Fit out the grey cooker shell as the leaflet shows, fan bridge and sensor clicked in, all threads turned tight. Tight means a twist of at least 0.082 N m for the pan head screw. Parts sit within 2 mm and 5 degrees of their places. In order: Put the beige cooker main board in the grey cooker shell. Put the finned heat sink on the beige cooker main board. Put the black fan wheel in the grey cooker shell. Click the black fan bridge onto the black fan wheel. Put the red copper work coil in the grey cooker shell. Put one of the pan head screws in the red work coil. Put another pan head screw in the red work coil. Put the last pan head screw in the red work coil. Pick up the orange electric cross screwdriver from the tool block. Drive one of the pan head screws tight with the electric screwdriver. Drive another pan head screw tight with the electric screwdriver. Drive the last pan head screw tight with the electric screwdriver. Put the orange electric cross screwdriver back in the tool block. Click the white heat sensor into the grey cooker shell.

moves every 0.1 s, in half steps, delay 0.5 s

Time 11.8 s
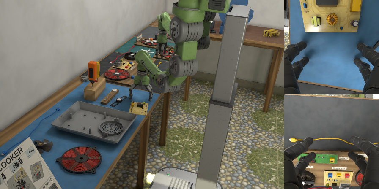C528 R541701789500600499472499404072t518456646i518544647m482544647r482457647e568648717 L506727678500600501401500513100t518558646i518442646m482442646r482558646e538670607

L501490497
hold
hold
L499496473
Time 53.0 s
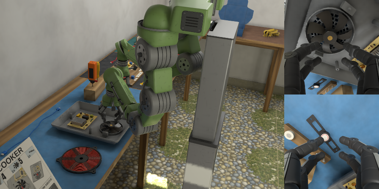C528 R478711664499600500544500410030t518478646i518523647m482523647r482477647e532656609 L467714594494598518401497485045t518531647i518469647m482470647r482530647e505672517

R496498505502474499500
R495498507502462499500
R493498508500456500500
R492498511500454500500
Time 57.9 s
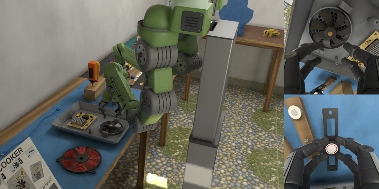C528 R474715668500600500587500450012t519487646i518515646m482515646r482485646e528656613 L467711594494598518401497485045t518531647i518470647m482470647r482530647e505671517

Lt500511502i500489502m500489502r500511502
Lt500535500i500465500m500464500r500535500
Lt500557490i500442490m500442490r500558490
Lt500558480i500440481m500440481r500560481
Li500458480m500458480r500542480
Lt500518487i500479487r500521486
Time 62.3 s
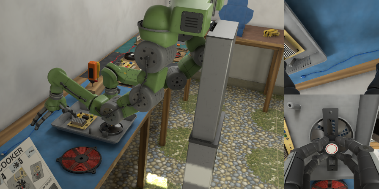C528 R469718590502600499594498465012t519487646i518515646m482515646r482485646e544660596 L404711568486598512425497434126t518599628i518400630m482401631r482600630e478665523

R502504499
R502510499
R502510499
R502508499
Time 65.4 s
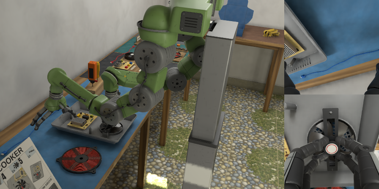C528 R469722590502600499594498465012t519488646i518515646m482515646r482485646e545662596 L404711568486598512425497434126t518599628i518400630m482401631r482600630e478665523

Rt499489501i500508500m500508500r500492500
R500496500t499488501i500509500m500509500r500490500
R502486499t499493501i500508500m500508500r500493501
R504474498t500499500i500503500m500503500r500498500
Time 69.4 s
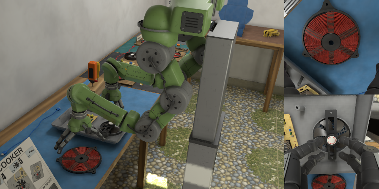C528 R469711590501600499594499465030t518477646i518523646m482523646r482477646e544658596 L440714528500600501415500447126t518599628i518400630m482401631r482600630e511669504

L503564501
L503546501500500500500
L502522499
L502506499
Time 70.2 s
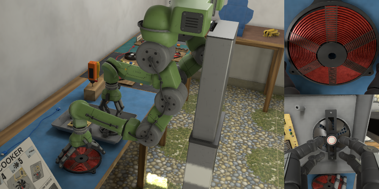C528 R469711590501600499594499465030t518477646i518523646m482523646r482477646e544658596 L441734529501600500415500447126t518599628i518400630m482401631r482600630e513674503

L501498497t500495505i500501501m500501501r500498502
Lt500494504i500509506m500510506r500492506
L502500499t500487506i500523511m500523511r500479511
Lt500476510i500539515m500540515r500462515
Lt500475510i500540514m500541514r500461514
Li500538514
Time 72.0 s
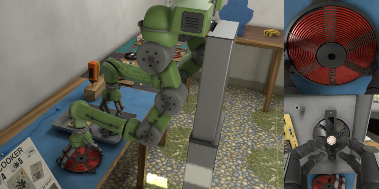C528 R469711590501600499594499465030t518477646i518523646m482523646r482477646e544658596 L440731528500600500415500448126t519587637i518412638m482412637r482588638e512673503

hold
Lt500507496m500492495
Lt500502499
hold
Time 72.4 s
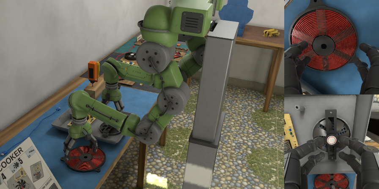C528 R469711590501600499594499465030t518477646i518523646m482523646r482477646e544658596 L441719528500600500415500447117t518569647i518436649m482436649r482565649e512671503

hold
hold
L511516503
L518536509500498500500
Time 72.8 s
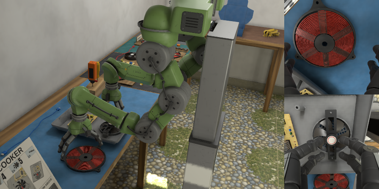C528 R469711590501600499594499465030t518477646i518523646m482523646r482477646e544658596 L441717528500600500415500447126t518589638i518413638m482413638r482588638e512670503

L522550511
L519552510501498502500
L514544506501498502500
L505534502
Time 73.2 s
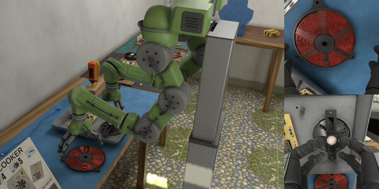C528 R469711590501600499594499465030t518477646i518523646m482523646r482477646e544658596 L441719529500600500415500447126t518588638i518412638m482412638r482588638e512671503

L503528501
L502524499
L504522498i500503502m500503502
Lt500496503i500506504m500505504r500496503
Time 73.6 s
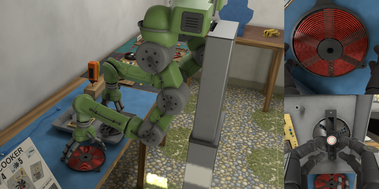C528 R469711590501600499594499465030t518477646i518523646m482523646r482477646e544658596 L445729531500600500416500446126t518588638i518412638m482412638r482588638e516674502

Lt500494504i500508505m500507505r500494504
Li500509506m500509505r500493504
Lt501492504i500510506m500510505r500492504
Li500511507m500511506r500492505
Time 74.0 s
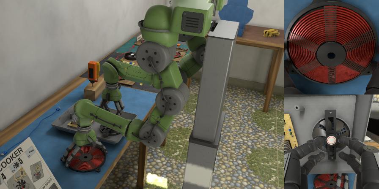C528 R469711590501600499594499465030t518477646i518523646m482523646r482477646e544658596 L445733531500600500416500446126t518592635i518407634m482407634r482592635e516674502

Lt500491505i500512508m500512507r500491506
Lt500490505i500514508m500513507r500490506
Lt500489506i500515508m500514508r500489506
Li500516508m500515508r500488506
Lt500488507i500517509r500488507
Li500518509m500517509r500487507
Lt499487507i500519509r500486507
Lt499486508i500520510m500519510r500485508
Lt499485508i500520510
Lt500484508i500521511m500520510r500484508
Li500522511m500521511r500483509
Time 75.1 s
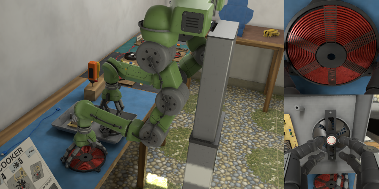C528 R469711590501600499594499465030t518477646i518523646m482523646r482477646e544658596 L445733531500600500416500446126t519591636i518407635m482408635r482591636e516674502

Lt500483508i500523511m500522511r500482509
Lt499482508i500524511m500523511
Lt499482509i500525512m500524511r500481509
Lt499481509i500526512m500525511
Li500527513m500526512r500480510
L499506498t499480510i500528513m500527512r500479510
L482506496t499479510i500529513r500478510
L460506494500500500500t499478510i500530513m500528512
L444506493i500532513m500530512r500477510
L440506493t499478510m500531513r500477511
L439506491t499477510i500534514m500532513
L442506492500502500500i500535514m500533513r500476511
L443506491t499476510i500536514r500475511
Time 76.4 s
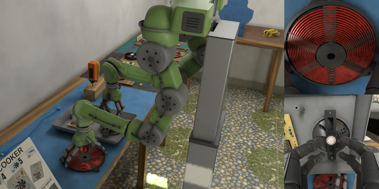C528 R469711590501600499594499465030t518477646i518523646m482523646r482477646e544658596 L441733531500600500416500446126t518590636i518407635m482408635r482590636e513675503

L443506491i500537514m500534513
L446506492t499475510i500538514m500535514r500474511
L455506492i500539514m500536514
L472506494500502500500i500540514m500537514r500473511
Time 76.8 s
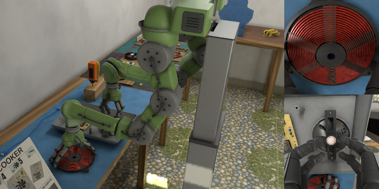C528 R469711590501600499594499465030t518477646i518523646m482523646r482477646e544658596 L429733530500600500416500446126t518590636i518407635m482408635r482591636e503674506

Li500541514m500538514
Lt499474511i500542515m500539515r500472512
Lm500540514
Lt499481508i500535513m500533513r500478510
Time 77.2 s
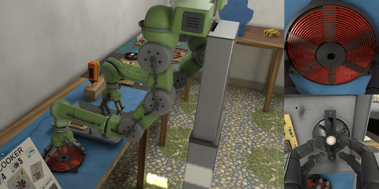C528 R469711590501600499594499465030t518477646i518523646m482523646r482477646e544658596 L419733529500600500415500447126t518590636i518407635m482408635r482590636e493673508

Lt499488504i500527513m500525512r500487508
Lt499490503i500525512m500523512r500489507
Lt499491502i500523512m500521511r500490506
Lt499492503i500521511m500519510r500490506
Lt500493503i500519510m500516509r500491506
L501506497t500494503i500516509m500514508r500492505
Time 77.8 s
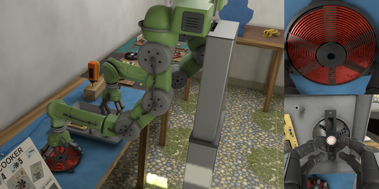C528 R469711590501600499594499465030t518477646i518523646m482523646r482477646e544658596 L418733528500600501415500447126t518591635i518408635m482408635r482591636e492673509

Lt500495503i500514508m500511507r500493505
Lt499496502i500512507m500509505r500494504
Lt499497501i500510505m500507504r500495503
Lt500498502i500508505m500505503r500496503
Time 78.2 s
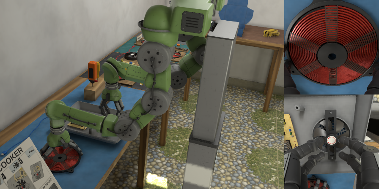C528 R469711590501600499594499465030t518477646i518523646m482523646r482477646e544658596 L417733528501600502415501447126t518593632i518409637m482410637r482594635e492672509

Lt500499501i500506503m500503502r500497502
Lt500499501i500504503m500501501r500497502
Lt500499500i500502501m500500499r500498501
Lt500500501i500500501m500498498r500498501
Lt500501500i500499499m500497498r500499501
Li500498498m500496497r500499500
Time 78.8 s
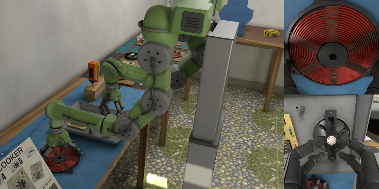C528 R469711590501600499594499465030t518477646i518523646m482523646r482477646e544658596 L417734528501600501415501447126t518595631i518409637m482409637r482596633e491672509

Lt500501499i500497498m500495496r500501500
L502496499t500502498i500496497m500495496
L502476499i500496497r500501500
L502454499i500496497m500497498r500501499
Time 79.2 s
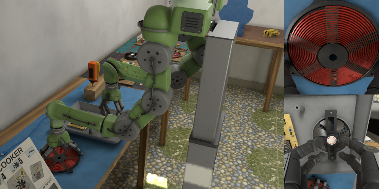C528 R469711590501600499594499465030t518477646i518523646m482523646r482477646e544658596 L417734528500600501415500447126t518596631i518407636m482407635r482597633e492673509

L502440499t500501499r500502498
L502436499i500498498
L502442499
L503458501
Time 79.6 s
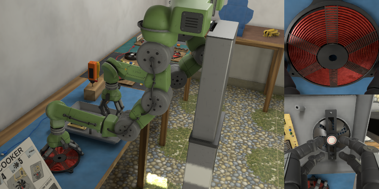C528 R469711590501600499594499465030t518477646i518523646m482523646r482477646e544658596 L417732528500600501415500447126t518598629i518403633m482401631r482598632e492672508

L501476502
hold
L502498499
hold
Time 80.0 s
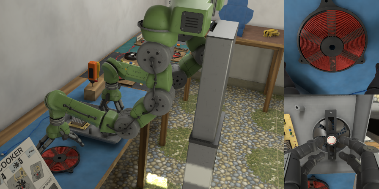C528 R469711590501600499594499465030t518477646i518523646m482523646r482477646e544658596 L417720528499600501415500447126t518599629i518401631m482400630r482600631e492670509

hold
Lt500497503i500502502m500504503r500497503
Lt500489510i500510508m500512509r500488509
Lt500481515i500519513m500520514r500480513
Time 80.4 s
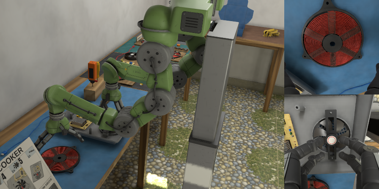C528 R469711590501600499594499465030t518477646i518523646m482523646r482477646e544658596 L417717528500600500415500447126t518599629i518401631m482400630r482600630e491669509

Lt500479514i500522513m500522513r500477513
Lt500485509i500517509m500517509
Lr500491505
Li500504502
hold
L502496499t500497500i500504500m500504500r500496500
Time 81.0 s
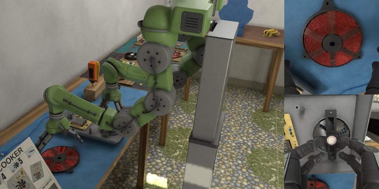C528 R469711590501600499594499465030t518477646i518523646m482523646r482477646e544658596 L417717528500600500415500447126t518585640i518413640m482413640r482587640e491669509

L503478496500494500500t500492500i500510500m500510500r500491500
L503460492504486498500t500489500i500512500m500513500r500489500
L502464478507472496500t500489500i500512500m500512500r500489500
R498498496500502500500 L503478467511456494500t500492500i500512500m500512500r500489500
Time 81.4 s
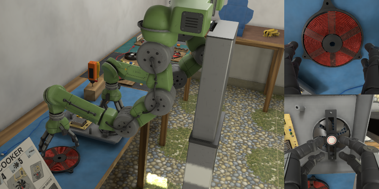C528 R469711590501600499594499465030t518477646i518523646m482523646r482477646e544658596 L417717528500600500415500447126t518574647i518426646m482426646r482575646e491669509

R483496484497512499500 L504486460514444493500t500494500i500512500m500512500r500489500
R461494469495524496500 L504488457516440492500t500495500i500512500m500513500r500489500
R439492453492536493500 L504490455515440490500t500494500i500512500m500512500r500489500
R425492443490544494500 L502492456515440490500t500493500i500512500m500512500r500489500
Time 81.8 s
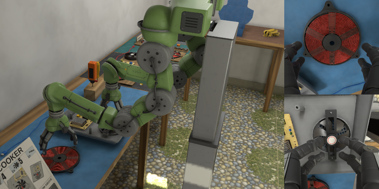C528 R469711590501600499594499465030t518477646i518523646m482523646r482477646e544658596 L417711527500600502419502441112t518564647i518437647m482437646r482564647e490667508

R415490437489550492500 L503490458514442493500t500492500i500512500m500512500r500489500
R410488432489554492500 L506490460512444493500t500491500i500512500m500512500r500489500
R410488432487556493500 L507492467511452494500t500491500i500512500m500512500r500488500
R412488431487556493500 L505494475509462495500t500491500i500512500m500512500r500488500
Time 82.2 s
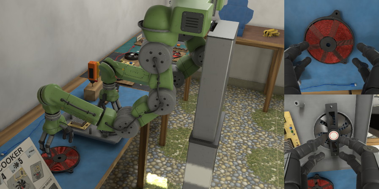C528 R463710585503600497588496454030t518477646i518523646m482523646r482477646e534658595 L418708518503599514450513414090t518556647i518450647m482451646r482552647e490668504

R410488432487556493500 L504494482507474496500t500491500i500511500m500510500r500488500
R413488433487554493500 L503496489504484498500t500488500i500505500m500505500r500493500
R424490441488548495500 L503498496502492499500t500488500i500504500m500504500r500494500
R436492452489540497500 Lt500488500r500496500
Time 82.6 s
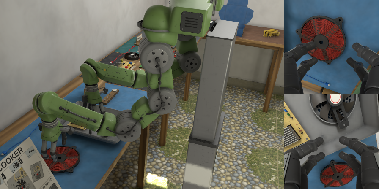C528 R444708571507599487564486425030t518477646i518523646m482523646r482477646e513657591 L418707510500597525491525404066t518546647i518464647m482465646r482539647e492670501

R453494466493532499500 Lt500495499i500510498m500510498r500489498
R469496476494522501500 Lt500482494i500529489m500528489r500470488
R486498487496512500500 Lt500498500i500502500m500501500r500498500
Lt500500501i500492502m500492502r500508502
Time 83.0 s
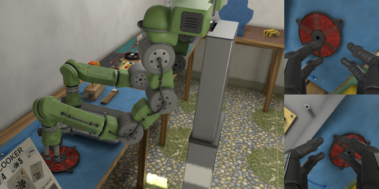C528 R425706556507597477529476407030t518477646i518523646m482523646r482477646e494652586 L419706506497596529509529405043t518534647i518475647m482475646r482527647e493670500

Lr500516505
hold
hold
hold
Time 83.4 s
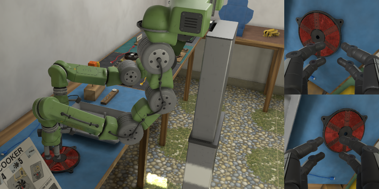C528 R415705549504596471509471405030t518477646i518523646m482523646r482477646e488649584 L419706506497596529509529405012t518519644i518491642m482491642r482509642e493670500

R503502501 L503502501
R503516501e500514500 L503516501e497516499
R503532501e500528500 L503532501e497530499
R503540501e500536500 L503538501e498538501
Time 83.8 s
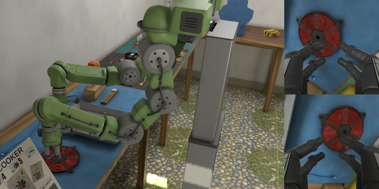C528 R415705549503596471508471405030t518477646i518523646m482523646r482477646e488650584 L419706506498596529509529405029t518523647i518478646m482478646r482523646e493670500

R501532502e498534501 L501532502e497534499
R503518501e498524501 L503518501e496524500
hold
hold
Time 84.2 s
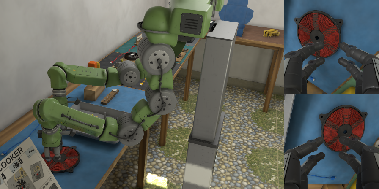C528 R415709549503596471508471405030t518477646i518523646m482523646r482477646e488653584 L419710506498596529509529405030t518523647i518477646m482478646r482523646e493674500

L503498501
hold
hold
R503514501 L502514504
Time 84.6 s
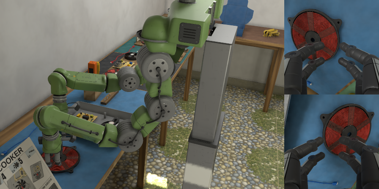C528 R415714549503596471508471405030t518477646i518523646m482523646r482477646e488658584 L419715506498596529509529405030t518523647i518477646m482478646r482523646e493679500

R504538498 L502536508
R503554496501498502500 L503548510
R502554499 L502550508
R504546500 L502544504
